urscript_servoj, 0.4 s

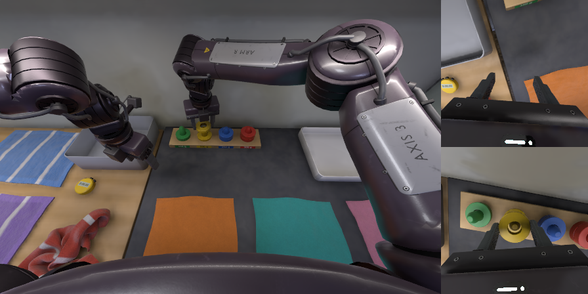R joints 109 -6 -114 63 -70 20 147, 577 68 86, 17 4 -99, 25 -97 0, 58. L joints 138 59 -123 132 -78 19 139, 383 227 131, 9 -3 -100, -34 -94 0, 73. Torso joints 640. Base. Head 0 52. Camera 131 3 523, 61 0 -79, 0 -100 0
servoj([1.9081, -0.1062, -1.9811, 1.0967, -1.2170, 0.3521, 2.5595]) # right
rq_move(121) # right
servoj([2.4143, 1.0218, -2.1527, 2.3031, -1.3570, 0.3391, 2.4332]) # left
rq_move(87) # left
set_torso([0.640])
set_base([0.000, 0.000, 0.0000])
set_head([0.0012, 0.9089])

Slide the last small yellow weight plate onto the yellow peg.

servoj([1.8886, -0.0952, -1.9795, 1.1132, -1.2012, 0.3226, 2.5756]) # right
rq_move(137) # right
set_head([-0.0012, 0.9082])
